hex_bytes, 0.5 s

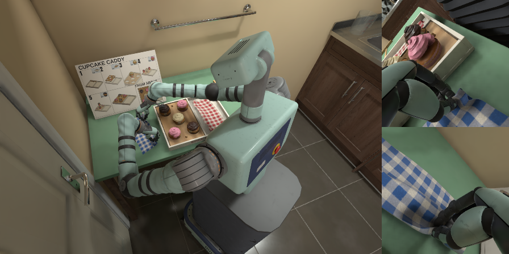R -249 896 768, -1 100 -1, -94 -1 -33, 0, tips 14 35 103, 19 46 105, 3 48 104. L -178 895 618, 1 100 0, -94 1 -34, 0, tips 13 -38 102, 17 -48 105, 3 -44 104. Base. Camera 1717, 1 78 62, 100 -2 0

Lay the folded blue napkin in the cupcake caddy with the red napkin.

8087FF8008008008006C47ED64F84680096482D7FF9098198008008008008008006CE7EE9A08438036B28297FF6DC813800800800
